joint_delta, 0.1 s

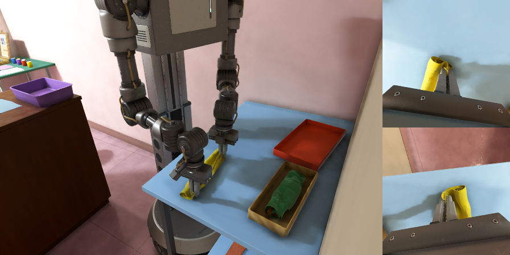R joints -5 0 -2 99 -10 -95 -100, 372 -239 23, -3 -1 -100, -93 -37 3, 4. L joints -1 -3 -44 92 -14 -93 -10, 285 -13 23, -3 -2 -100, 93 36 -4, 4. Torso joints 918. Base. Camera 861 -604 623, -70 53 -49, 63 77 -7

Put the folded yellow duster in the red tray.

R487499490576544473466502 L491518490583499476508502 B500500500
